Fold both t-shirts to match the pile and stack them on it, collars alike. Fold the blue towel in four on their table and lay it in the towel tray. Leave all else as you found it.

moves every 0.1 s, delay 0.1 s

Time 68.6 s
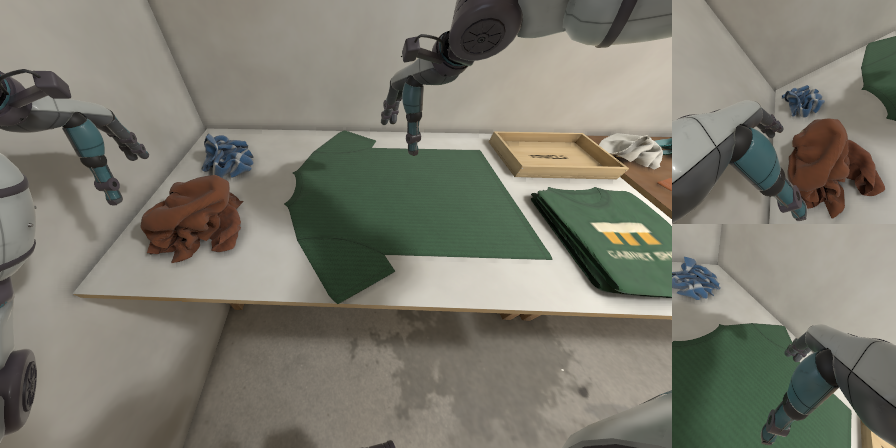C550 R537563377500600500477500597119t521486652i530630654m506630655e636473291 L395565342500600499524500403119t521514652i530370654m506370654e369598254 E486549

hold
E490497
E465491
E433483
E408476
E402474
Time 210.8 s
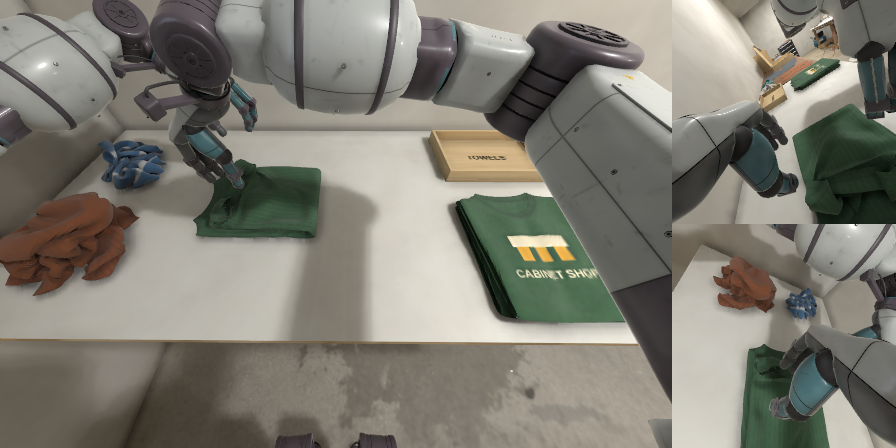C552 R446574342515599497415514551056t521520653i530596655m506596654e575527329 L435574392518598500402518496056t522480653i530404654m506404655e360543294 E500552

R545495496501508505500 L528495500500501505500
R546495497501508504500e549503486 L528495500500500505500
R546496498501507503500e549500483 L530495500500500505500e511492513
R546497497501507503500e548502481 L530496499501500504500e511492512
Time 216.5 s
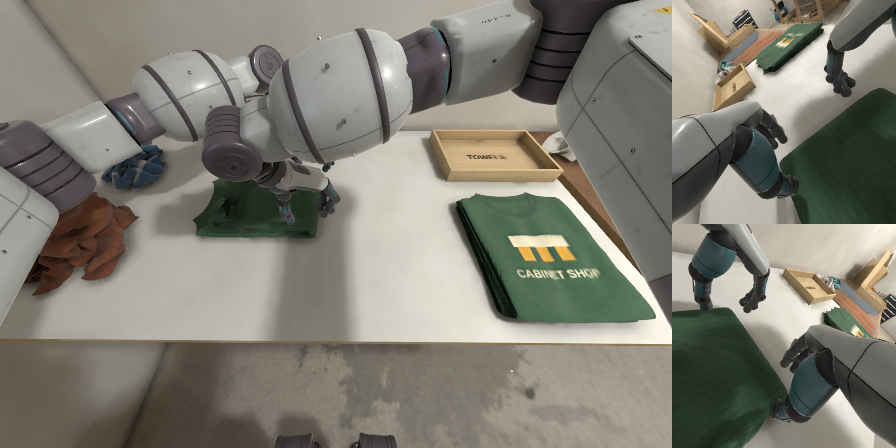C552 R481603341494600497590507544062t521517653i530599655m506599654e566513329 L481604391493600501401493514062t521483653i530401654m506401655e387549314 E500552

hold
L500500500
hold
R501501500 L500501500
R500503501 L500503500
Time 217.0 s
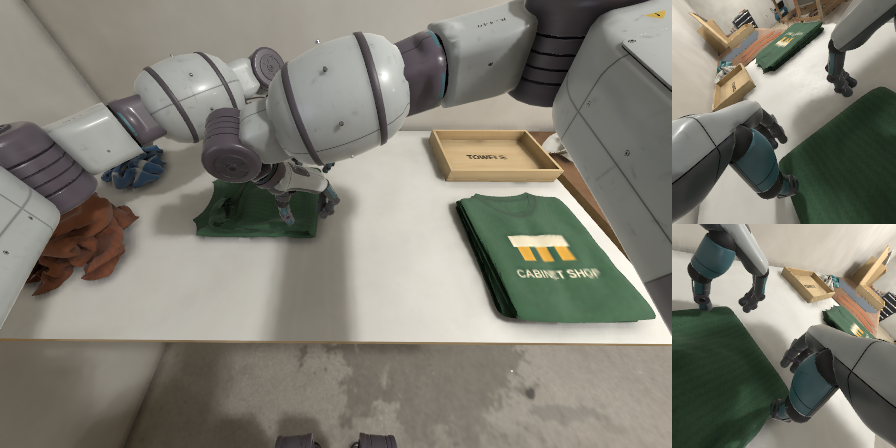C552 R481604341494600497590507543062t521517653i530599655m506599654e566513329 L481604391493600501401493514062t521483653i530401654m506401655e387549314 E500552

R500507502 L500507499e500499500
R500509504 L500510499
R500511504 L500510499
R500511504 L500510499
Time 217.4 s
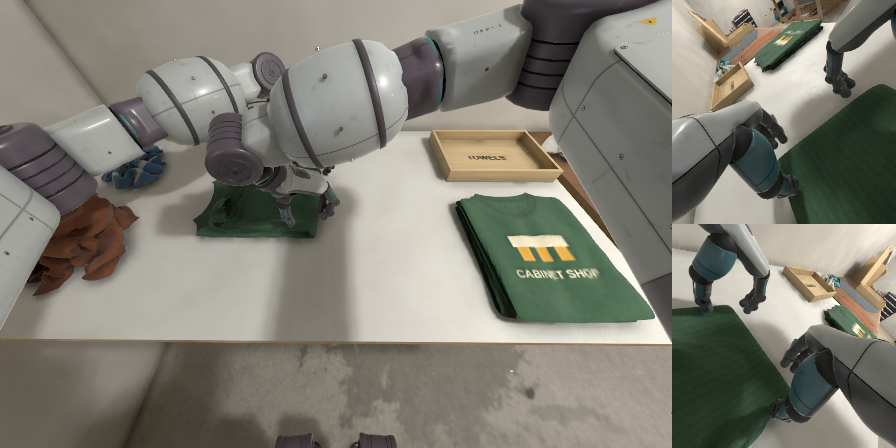C552 R481607343494600497590507543062t521517653i530599655m506599654e566515330 L481607391493600501401493514062t521483653i530401654m506401655e387550314 E500552

R500509503 L500508499
L500505499
R500501500
hold
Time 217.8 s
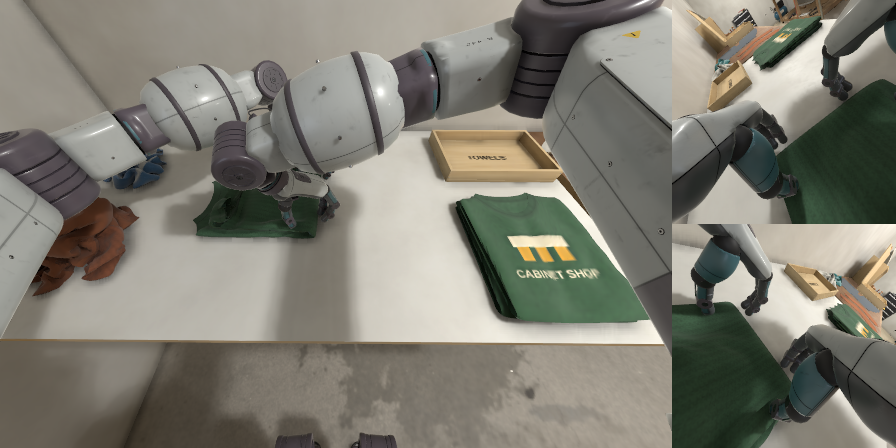C552 R481610344494600497590507543062t521517653i530599655m506599654e566517330 L481610390493600501401493514062t521483653i530401654m506401655e387552314 E500552

hold
R500503500 L500503500
R500506500 L500505500
R500508500e498502500 L500508500
R500509500e498501501 L500508500
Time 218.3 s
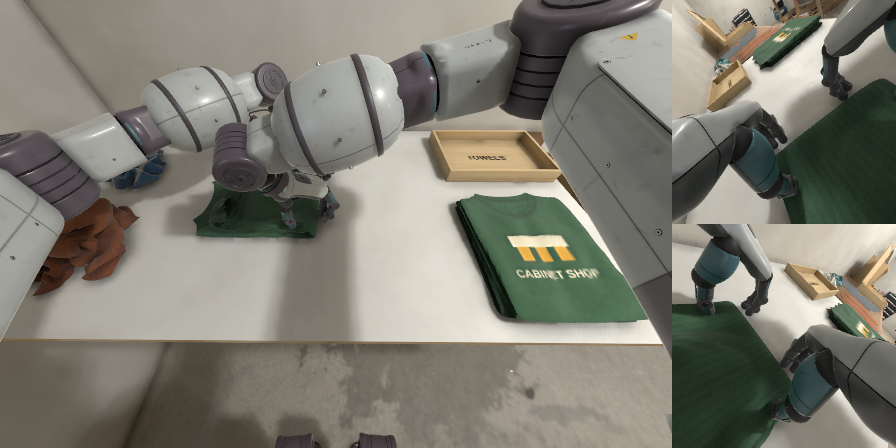C552 R481611344494600497590507543062t521517653i530599655m506599654e565518330 L481611390493600501401493514062t521483653i530401654m506401655e387552314 E500552

R500508500 L500507500
R500509499 L500509499
R500503501
Rt500499500
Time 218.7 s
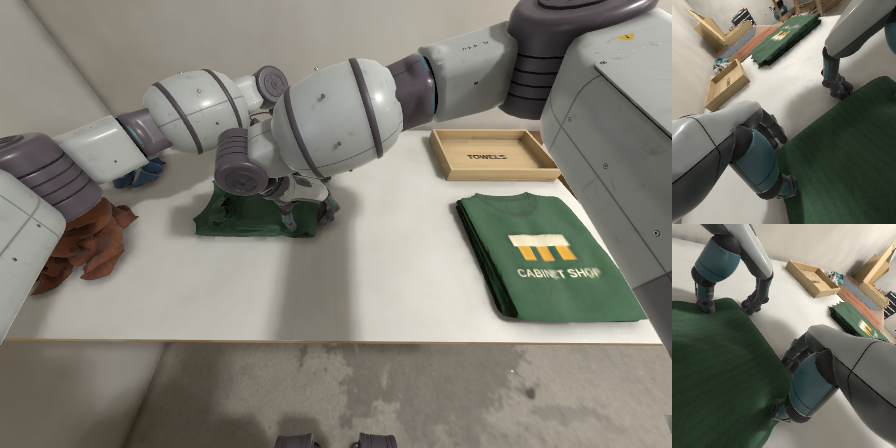C552 R481613343494600497590507543062t521517653i530599655m506599654e565517330 L481612390493600502401493514062t521483653i530401654m506401655e387553314 E500552

L499504500
hold
Rt501499500
Rt500504500i500496500m500497500 L499504501t500495500i500503500m500504500
R499504500t500505500i500495500m500495500 L498504501t500494500i500505500m500505500
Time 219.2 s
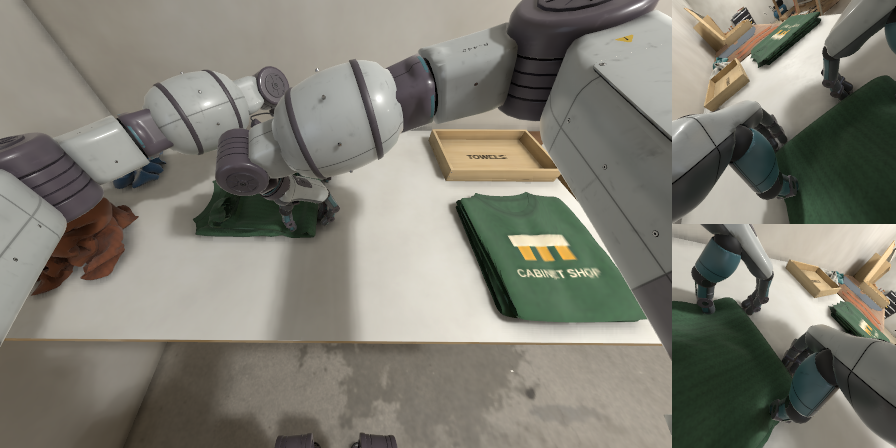C552 R481613344493600497590507543062t521517653i530599655m506599654e565518330 L481612390493600502401493514062t521484653i530401654m506401655e387553314 E500552

Ri500495500m500495500 Lm500505500
R498504500t500505500i500495500m500495500 L497504501i500505500m500505500
R498504500i500495500m500495500 L497504501t501495500i500505500m500505500
R498504500t500504500i500494500m500495500 L497504501i500505500m500505500
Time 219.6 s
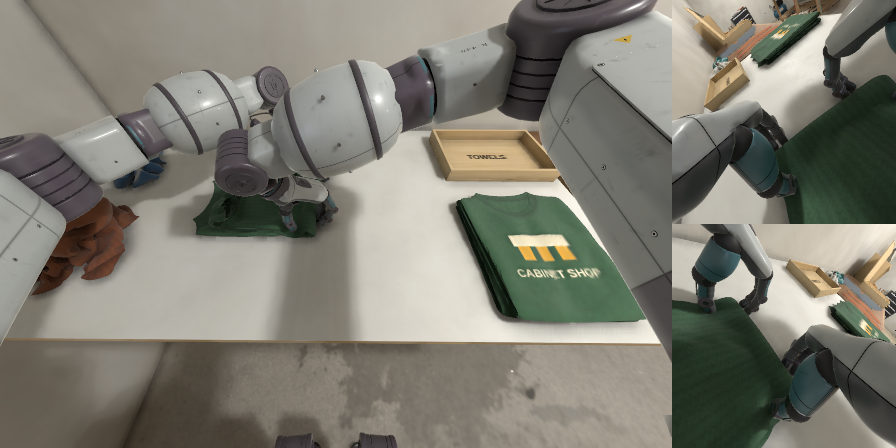C552 R481613343493600497590507543053t521520653i530594655m506593654e565518331 L480612391493600502401492514053t521480653i530407654m506408655e387553314 E500552

R498504499t501504500i500494500m500495500 L497504501t500496500i500505500m500505500
R498504499t501504500i500494500m500495500 L497505501t500496500i500505500m500505500
R498504499t501504500i500494500m500495500 L497505501t500496500i500505500m500505500e499498499
R498504500t500504500i500494500m500495500 L497505501t500496500i500505500m500506500e499498499
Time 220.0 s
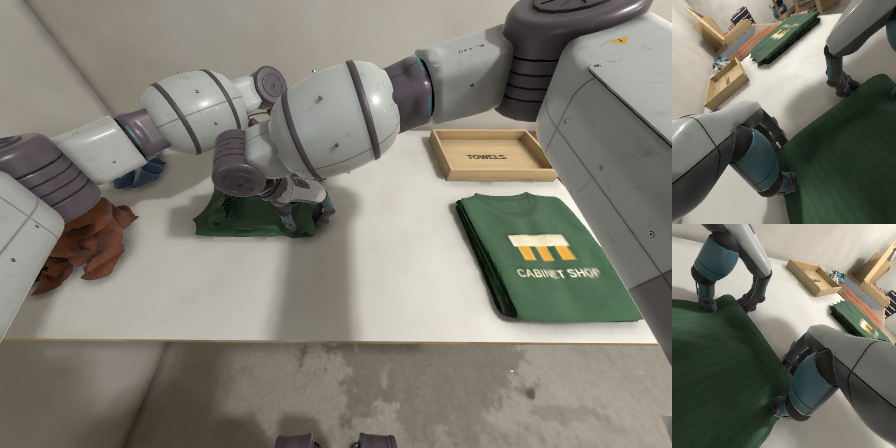C552 R480613343493600497590508543043t521523653i530587655m506586654e564518331 L479612391493600502401492514043t521477653i530413654m506414655e387552314 E500552

R498504500t500504500i500494499m500495500 L497505501t501496500i500505500m500506500e499501499
R497504499t500504500i500494499m500495500 L497505501t500496500i500505500m500506500
Rt500504501i500494500m500495500 L496505501t500496500i500505500m500506499
R498504500t500504500i500496500m500495500 L496505501t500496500i500505500m500506499
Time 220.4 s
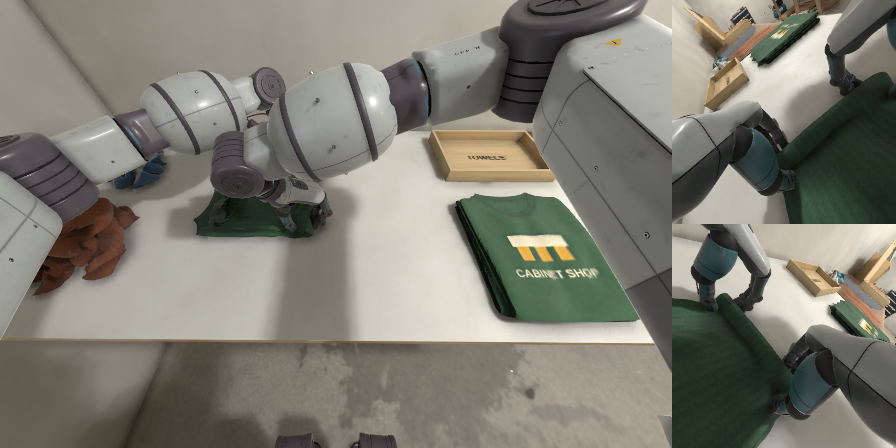C552 R479614343493600497590508543033t521527653i530580654m506580654e563518331 L478613391493600502401492514034t521473653i530418655m506420655e386553314 E500552

R498504500t500504500i500496500m500495500 L497505501t500495500i500505500m500506500
R497505499t500506500i500494500m500495500 L497505501i500506500m500505500
R497505499m500495500 L496506501t500495500i500506500m500505500
R497505499t500505500i500494500m500495500 L496506501i500506500m500506500
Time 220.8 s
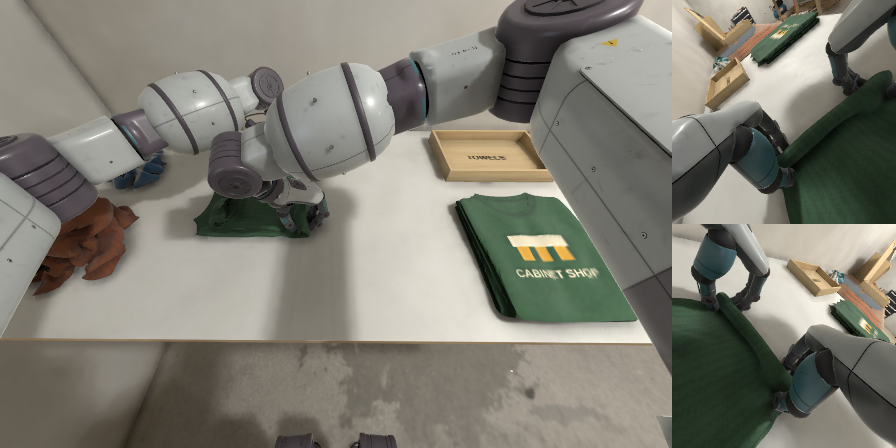C552 R478614342493600497590508543026t521530653i530577655m506575655e562519331 L477613391493600502401493514025t521470653i530423655m506426655e386553313 E500552

R498505499t500506500i500493499m500495500 L496506501t500495501i500506500m500505500
R498505499t500506500i500492499m500494500 Lt500495500i500507499m500506499
R498505499t500501500i500492499m500494499 L496506502t500495500i500508499m500507499
R497506500i500493499m500494499 L496507502t500498500i500508499
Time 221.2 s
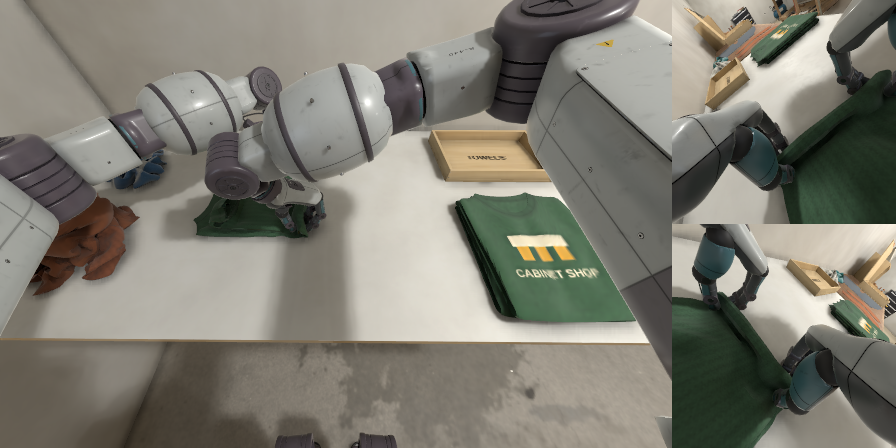C552 R477613342493600497590508543015t522535654i530571655m506569655e561519331 L476613391493600502401493514014t521465653i530430655m506432655e385553313 E500552

R497506500i500498499m500494499 L496507502m500506499
Rm500494500 L496507502499500500500t501491499i500507498m500504498
Rt500506499i499493498m500498499 Lt502477494i499515494m501509496
Rt501519495i499484494m501495496 Lt504465488i499523490m501513494
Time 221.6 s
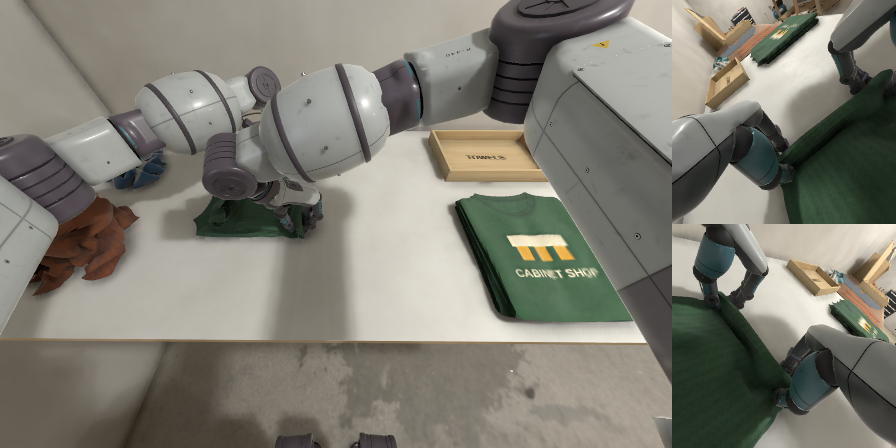C552 R476613342493600497590507543012t522535653i530570655m505564655e560519331 L475613392492600501401492514010t521464654i530433655m505434656e385553313 E500552

Rt503531490i499476491m501491494 Lt504462485i498525488m501515492
Rt503535487i499475489m501488494 L498507501m501514493
R499505500
Rt503534487 Li499524489m502514493
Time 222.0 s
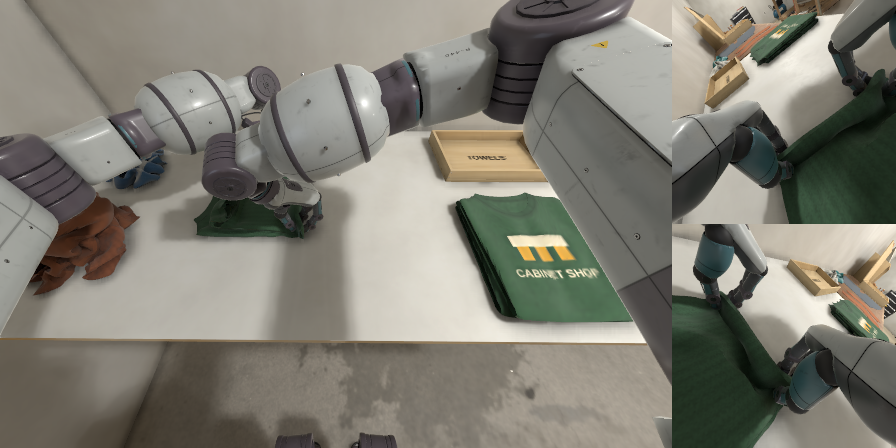C552 R476613342493600497590507543006t522538652i532564654m505565655e560519331 L475613392492600501401492514004t522460653i530436655m505435655e385553313 E500552

Rt504534487i499477489m502487493
R500504499t504534487i500476489 L499506501t504464486
R500501499m502486493 L498503501i499525489m503515493
R499497499t504535487i500475489 L498498501t504463486
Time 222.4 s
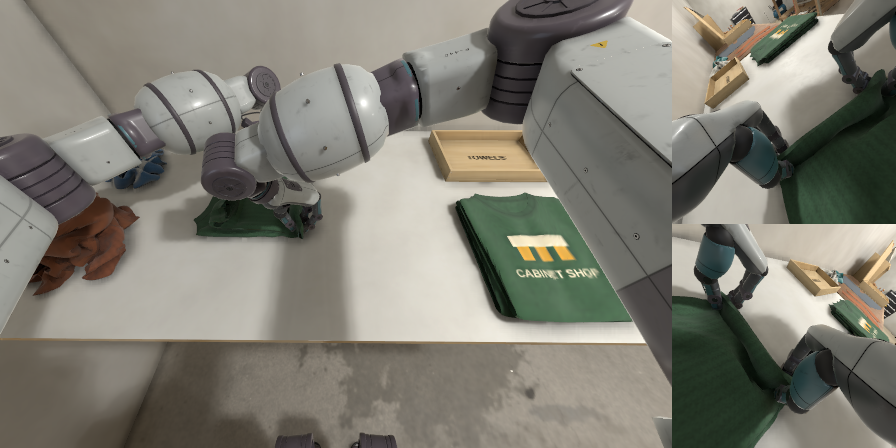C552 R476613342493600497590507543006t522539652i529565655m506565655e560519331 L475613391492600501401492514004t521460653i529436655m504436655e385553313 E500552

R498490500 L497491501i499525488
R497483499m501485493 L496483501t504462485i499525488m500515492
R496478499500499499500t504536486i499474488 L495478501500500499500
R495477498501499499500e496484498 L495477501e496490499
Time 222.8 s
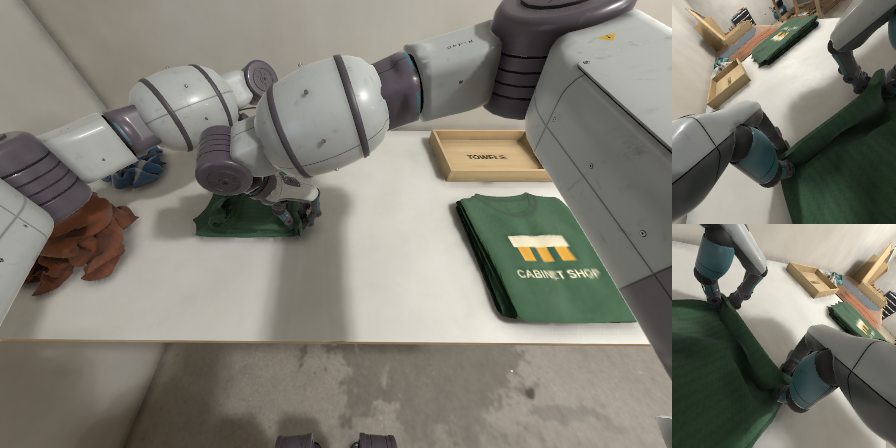C552 R475608341494600497590507543005t522539653i529564655m505564655e560516330 L474608391493600501401493514004t522461653i530437655m509436656e384550312 E500552

R494477499501498498500t504537486i499474488m502485493e493483498 L494478501500499498500e494489498
R493478499501497498500i499474488e491481497 L493478501500498497500e492490497
R491478499501497498500t504538485e487471495 L491478501500498497500
R490478499501497498500t504539485m504487493e484468494 L491478501499499497500
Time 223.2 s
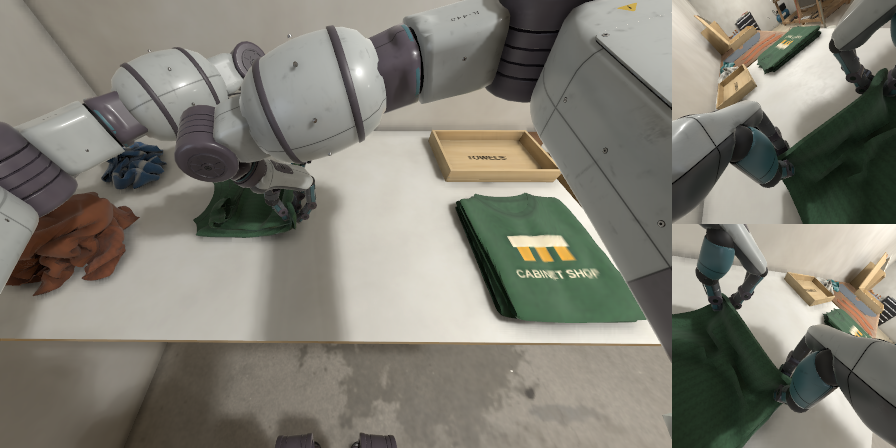C552 R473600341496600498589504545005t522538653i529564655m503562655e558510330 L472600391495600501401495513004t522461653i529437655m509436656e381547311 E500552

R490478499501497497500e484472494 L490479500499499497500
R491480499e486479495 L491479501500499498500
R493488498500498498500e490485496 L493488500500499499500
R495491499e492486496 L496491502
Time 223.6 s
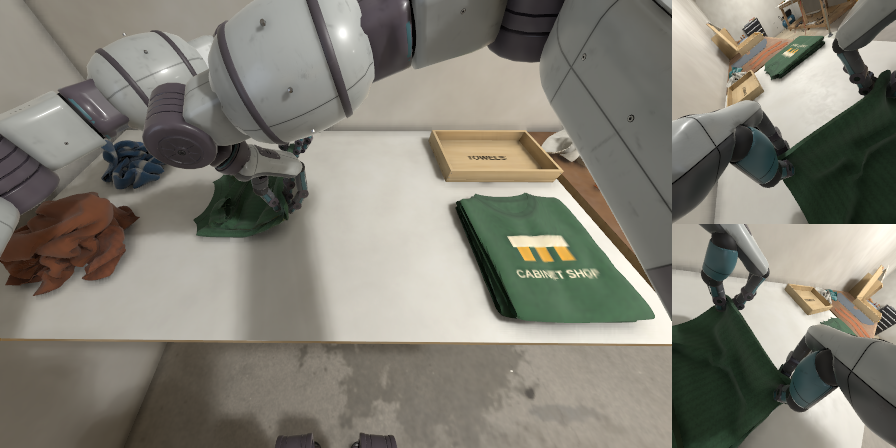C552 R470591341499600500587501549005t522538654i529564655m503562655e551498327 L468591391499600500401499511004t522461653i529437655m509436656e378544310 E500552

L498496501500500499500
hold
R500500499500500500500
hold
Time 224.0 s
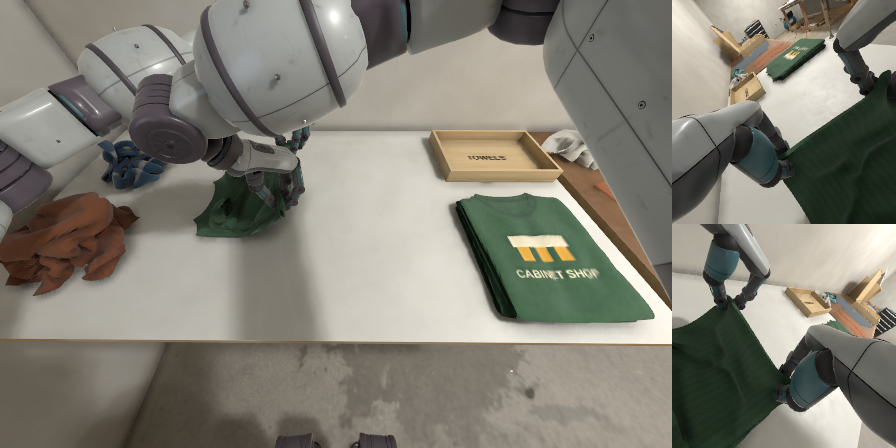C552 R469590341500600500587500549005t522538654i529564655m503562655e550496326 L467590391500600500401500511004t522461653i529437655m509436656e377544309 E500552

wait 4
R500499500 L500499501
R499498500 L499497501
R498495499 L498495501
R497493498500500499500 L497493501500499499500
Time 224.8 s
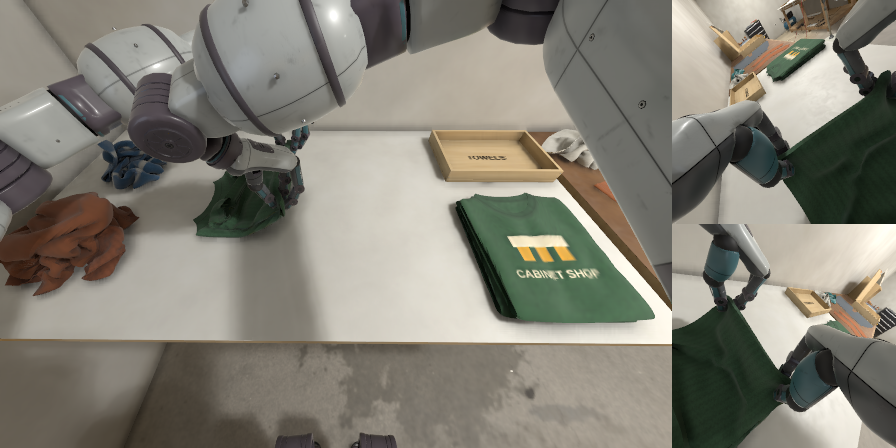C552 R468590341500600500587500549005t522538654i529564655m503562655e550496326 L467589391500600500401500511004t522461653i529437655m509436656e377544309 E500552

R497491499 L497491500
R496489499500499499500 L496489500500499499500
R495487499500499499500e490481493 L495487501500499499500
R494484499500500498500e486471489 L494485501500498499500
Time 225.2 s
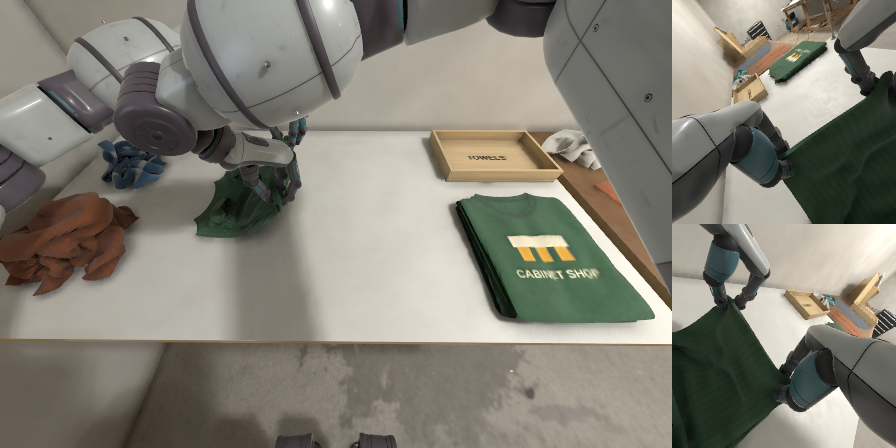C552 R467585341501600500587499550005t522538654i530564655m503562655e547492325 L465585391501600500400501509004t522461653i529437655m509436656e376543308 E500552

R493481499500500498500e485473489 L493482500500498498500
R492479498500499498500e491481492 L492479500500498498500
R493476499500499498500e493487494 L491477500500498498500
R494475499500499498500e494488494 L491475501500498498500
